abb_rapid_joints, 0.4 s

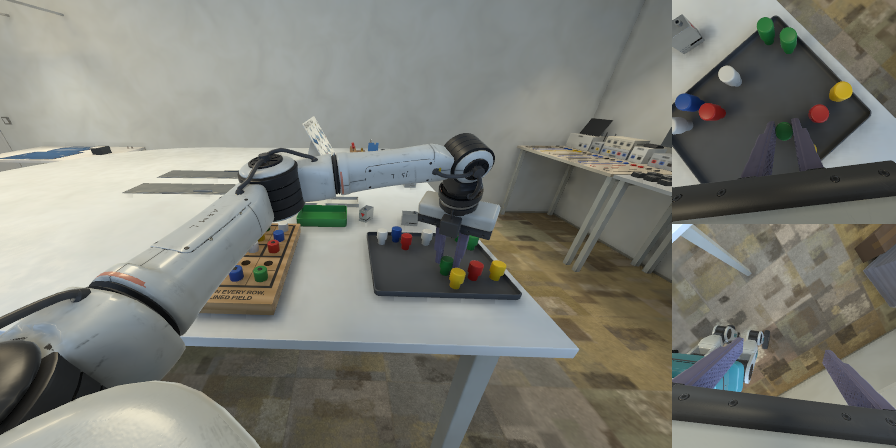R joints 2 139 25 95 -36 104 -158, 328 -339 275, 0 0 -100, 0 -100 0, 128. L joints 100 31 -91 73 -99 84 51, 641 208 43, 34 5 -94, 15 -99 0, 26. Torso joints 378. Base. Head 45 28. Camera 135 64 375, 63 62 -46, 70 -71 0
T_ROB_R: MoveAbsJ [2.4,139.4,24.7,94.6,-36.3,104.4,-157.7], vmax, fine, tool0;
T_ROB_R: g_MoveTo 128.0;
T_ROB_L: MoveAbsJ [100.0,30.8,-90.8,73.4,-98.6,84.1,51.5], vmax, fine, tool0;
T_ROB_L: g_MoveTo 25.9;
Set_torso [377.5];
Set_base [0.0,0.0,0.0];
Set_head [44.6,27.7];

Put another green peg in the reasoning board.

T_ROB_R: MoveAbsJ [2.5,139.4,24.7,94.7,-36.3,104.4,-157.6], vmax, fine, tool0;
T_ROB_L: MoveAbsJ [103.6,31.3,-89.2,73.0,-96.7,88.2,50.5], vmax, fine, tool0;
T_ROB_L: g_MoveTo 16.9;
